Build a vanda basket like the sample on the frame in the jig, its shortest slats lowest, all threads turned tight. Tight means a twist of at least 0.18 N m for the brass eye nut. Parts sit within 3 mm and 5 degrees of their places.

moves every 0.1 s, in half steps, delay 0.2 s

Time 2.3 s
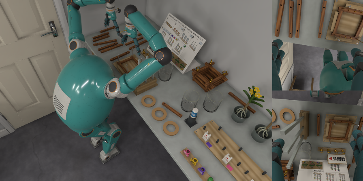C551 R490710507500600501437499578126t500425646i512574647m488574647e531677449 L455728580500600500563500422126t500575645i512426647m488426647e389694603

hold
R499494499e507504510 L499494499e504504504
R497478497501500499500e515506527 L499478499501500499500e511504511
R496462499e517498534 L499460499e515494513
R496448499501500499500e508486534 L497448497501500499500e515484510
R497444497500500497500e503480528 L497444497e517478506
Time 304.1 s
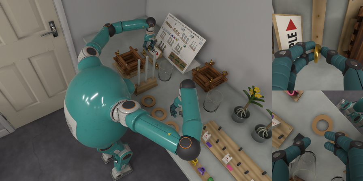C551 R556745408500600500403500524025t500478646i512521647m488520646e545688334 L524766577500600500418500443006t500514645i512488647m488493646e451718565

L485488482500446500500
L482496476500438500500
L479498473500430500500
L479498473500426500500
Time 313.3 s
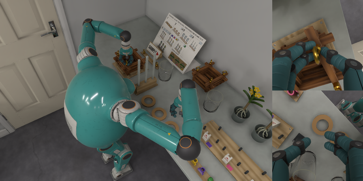C551 R557745408500600500403500524025t500478646i512521647m488520646e545688334 L481765529500600500401500512005t500513645i512488647m488494646e418713569

hold
hold
Lt500497499i500504499
L499498499t500499500i500502500
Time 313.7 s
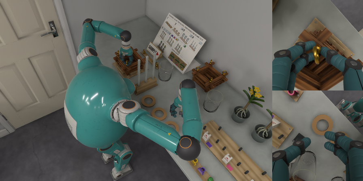C551 R557745408500600500403500524025t500478646i512521647m488520646e545688334 L481765529500600500406500534005t500513645i512488647m488494646e418714569

Lt500501500i500499500m500499500
Lt500502500i500498500m500498500
Lt500503500i500497500m500496500
L500500497t500504500i500496500m500495500
Lt500502500
Lm500496500
hold
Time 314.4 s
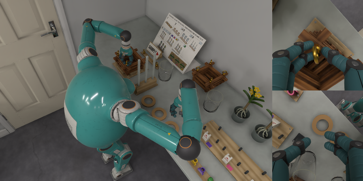C551 R556745408500600500403500524025t500478646i512521647m488520646e545688334 L481765529500600500406500534013t500517645i512484647m488490646e418714569

Li500500499
Lt500504500i500498500m500498500
Li500498500m500497500
Lt500504500i500497500
Lt500504500m500497500
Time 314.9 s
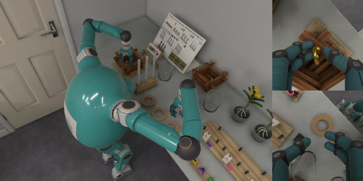C551 R556745408500600500403500524025t500478646i512521647m488520646e545688334 L481765529500600500406500534018t500519645i512482647m488486646e418714569

Lt500504500i500497500m500497500
Lt500505500i500497500m500497500
Lt500505500i500497500m500496500
Lt500505500i500497500m500496500
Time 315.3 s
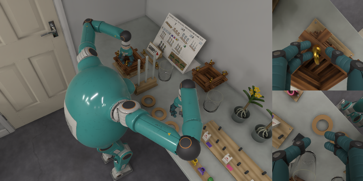C551 R556745408500600500403500524025t500478646i512521647m488520646e545688334 L481765529500600500406500534027t500525645i512478647m488482646e418714569

Lt500505500i500497500m500496500
Lt500504500i500497500m500496501
Lt500503500i500497500m500496501
Li500497500m500496500
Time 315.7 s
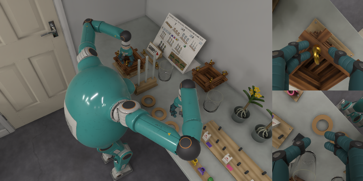C551 R556745408500600500403500524025t500478646i512521647m488520646e545688334 L481765529500600500406500534038t500531645i512475647m488477646e418714569

Li500496500m500496500
L500500500500488500500i500496500m500493500
L500498503500464500500
L500496503500434500500i500498500m500496500
L500496503501406499500
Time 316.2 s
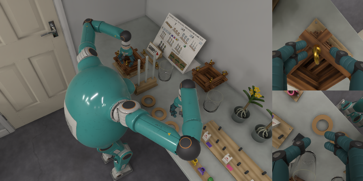C551 R556745408500600500403500524025t500478646i512521647m488520646e545688334 L481765529500600500403500522045t500532645i512470647m488470647e418714569

L499496501503390500500
L497496500500386500500
L497494500500386500500e496486499
L497494500500384500500
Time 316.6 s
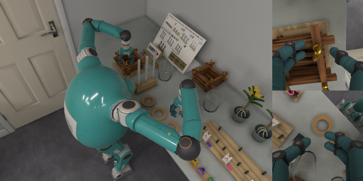C551 R556745408500600500403500524025t500478646i512521647m488520646e545688334 L481764530500600500414500449046t500532645i512469647m488469647e417713569

L499494499500384500500
L499496496500384500500
L499496496500384500500
L499496496500384500500
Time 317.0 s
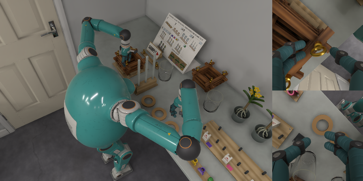C551 R556745408500600500403500524025t500478646i512521647m488520646e545688334 L480763529500600500484500401046t500532645i512469647m488469647e417710569

L501494496500384500500e503488500
L503494497501384501500
L503496497501398501500
L503498497500420500500
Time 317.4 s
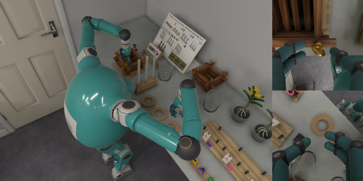C551 R556745408500600500403500524025t500478646i512521647m488520646e545688334 L480762528500600500565500424046t500532645i512469647m488469647e418709569

L500498497500450500500
L500498500500478500500
L500500500
hold
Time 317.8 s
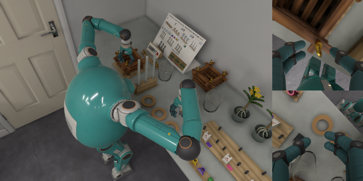C551 R556745408500600500403500524025t500478646i512521647m488520646e545688334 L480761528500600500590500456046t500532645i512469647m488469647e418708569

hold
Lt500485501i500510501
Lt500481498i500517496
Lt500481497i500517496
Lt500480495i500517495
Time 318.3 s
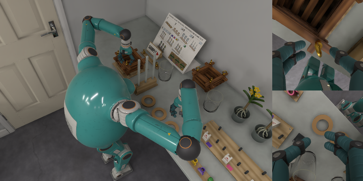C551 R556745408500600500403500524025t500478646i512521647m488520646e545688334 L480762528500600500590500456037t500525646i512473647m488469647e418708569

Lt500482495i500514497
Lt500482494i500513496
Lt500482493i500513495
Lt500482492i500514494
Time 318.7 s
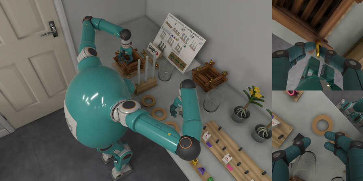C551 R557745408500600500403500524025t500478646i512521647m488520646e545688334 L481762528500600500590500456007t500505643i512493642m488469647e418709569

Lt500481491i500512495
Lt500481489i500509496
Lt500482487i500509496
Li500509496
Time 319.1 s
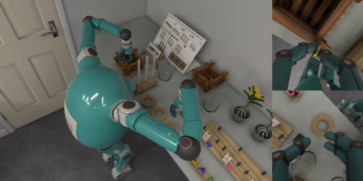C551 R557745408500600500403500524025t500478646i512521647m488520646e545688334 L481761528500600500590500456002t500500643i512494643m488469647e419709569

L494500503500502500500t500483487i500509496
L494500503500520500500
L493500504501544501500
L493500504501572501500
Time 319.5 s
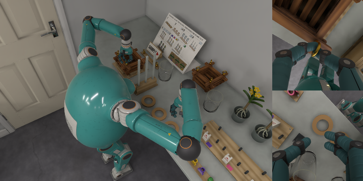C551 R557745408500600500403500524025t500478646i512521647m488520646e545688334 L481761528501600500589499454001t500500642i512494643m488469647e418709569

L491500506499592501500
L493502507499602501500e490496499
L494502508500602500500
L499502510500602500500
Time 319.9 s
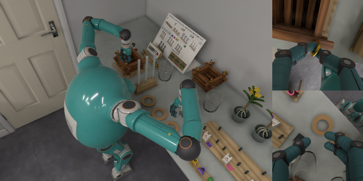C551 R557745408500600500403500524025t500478646i512521647m488520646e545688334 L480761528500600499550499414001t500499642i512493643m488469647e418709569

L499502510500604500500
L501502510500604500500
L501500510500604500500
L503500509500604500500
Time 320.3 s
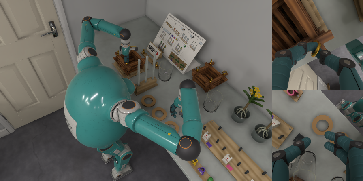C551 R556745408500600500403500524025t500478646i512521647m488520646e545688334 L480762529500600499476499403001t500499642i512493643m488469647e417710568

L504500507501604499500
L506500506501604499500e503500500
L507500504500604500500i500512494
L508500503500604500500i500510496
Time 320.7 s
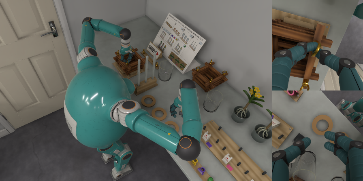C551 R556745408500600500403500524025t500478646i512521647m488520646e545688334 L480762530500600500416500446001t500499641i512493643m488469647e417711569

L508502500500600500500
L506500500500582500500
L504500499500560500500i500515493
L504500499500532500500
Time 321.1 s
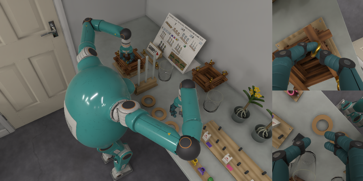C551 R556745408500600500403500524025t500478646i512521647m488520646e545688334 L481762530500600500401500517001t500499641i512493643m488469647e418713569

L504498499500512500500
hold
hold
Lt500499499i500495503
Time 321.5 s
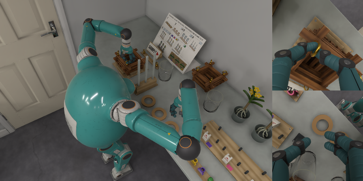C551 R556745408500600500403500524025t500478646i512521647m488520646e545688334 L481762530499600500407499537001t500499641i512493643m488469647e419713569

Lt500515502i500485503
Lt500513500i500485503
Lt500512499i500486502
Lt500517502i500486501
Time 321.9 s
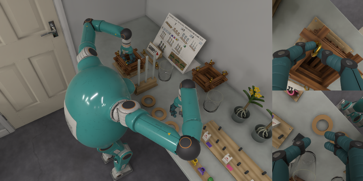C551 R557745408500600500403500524025t500478646i512521647m488520646e545688334 L482762530500600500407500537016t500509642i512483645m488469647e419713569

Lt500521503
Lt500516503
hold
Lt500503501
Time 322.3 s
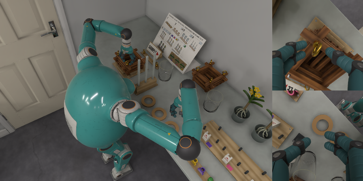C551 R556745408500600500403500524025t500478646i512521647m488520646e545688334 L482762530500600500407500537043t500529645i512470646m488469647e419714569

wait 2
L500500500500476500500
L497500500500450500500
L497500500500422500500
L497500500500400500500
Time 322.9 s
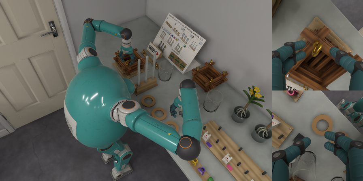C551 R556745408500600500403500524025t500478646i512521647m488520646e545688334 L482762530500600500402500520046t500532646i512469646m488469647e419713569

L497500500500392500500
L497500500501390499500e493486499
L496500499501390499500
L496500499500390500500
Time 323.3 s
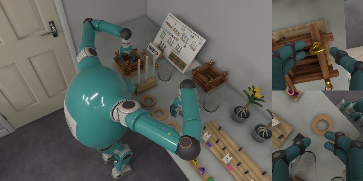C551 R556745408500600500403500524025t500478646i512521647m488520646e545688334 L481762530500600500411500454046t500532646i512469646m488469647e418711569

L497500497500388500500
L499500496500388500500
L499500496500390500500
L499500496500390500500e501490499
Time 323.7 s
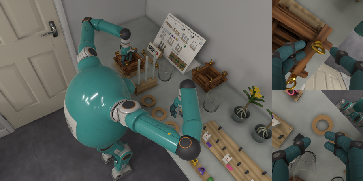C551 R556745408500600500403500524025t500478646i512521647m488520646e545688334 L480762530500600500474500403046t500532646i512469646m488469647e417710568

L500500494500388500500
L501500496500388500500
L503500497500388500500
L503500497500390500500
